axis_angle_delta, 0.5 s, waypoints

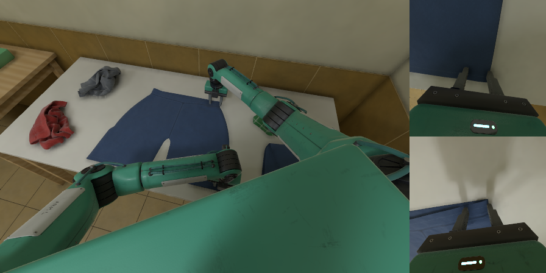R 730 -310 815, 1 0 -100, -56 -83 -1, 45. L 306 -167 814, 1 0 -100, -56 -83 -1, 45. Base. Head -20 57. Camera 119 -25 1524, 51 -19 -84, -34 -94 0

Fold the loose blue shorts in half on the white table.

right position: 0.3 0.4 -0.2; rotation: -0.95 0.16 0.27 0.2; gripper: 3.6
left position: 0.3 0.5 -0.2; rotation: -0.85 0.52 0.00 0.4; gripper: 3.8
base: 0.0 0.0 0.0
head: 0.1 0.0
